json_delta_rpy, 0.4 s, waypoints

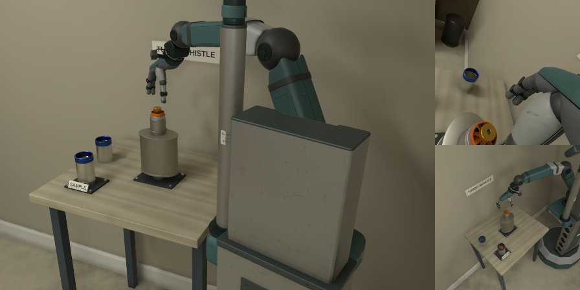R 176 623 1062, -12 5 -99, 38 93 0, 87, tips 15 -4 124, 21 98 125, 4 98 125. Base. Camera -764 -304 1458, 74 54 -40, 59 -80 2

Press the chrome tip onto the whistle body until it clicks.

{"arm": {"position": {"x": -0.8, "y": 0.3, "z": 23.0}, "rotation": {"roll": -2.8, "pitch": -6.2, "yaw": 9.5}, "grip": 0.90, "thumb": {"thumb_x": 0.1, "thumb_y": -0.2, "thumb_z": 0.1}, "index": {"index_x": 0.1, "index_y": -0.1, "index_z": 0.0}, "middle": {"middle_x": 0.0, "middle_y": 0.7, "middle_z": -0.4}}, "base": {"forward": 0.1, "left": 0.0, "turn_left": 0.0}}
